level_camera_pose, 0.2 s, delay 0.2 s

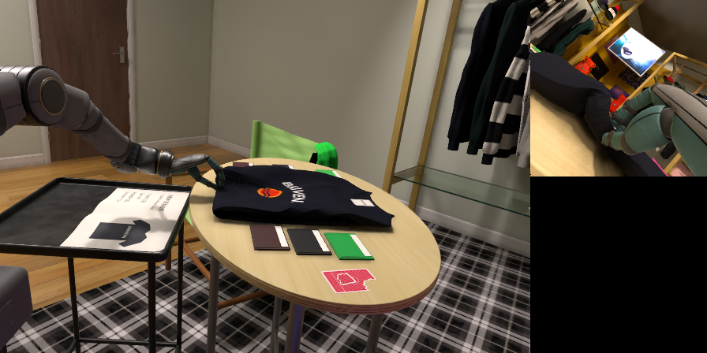R -90 312 874, 70 71 5, 71 -70 5, 4, tips 13 31 105, 19 47 106, 3 47 106. Camera 1145, 3 31 95, 100 -8 0
R477578469570571505571430505004t500500500i500500500m500500500

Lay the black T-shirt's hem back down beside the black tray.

R477578469570571505571430505017t500493499i499508500m501508499
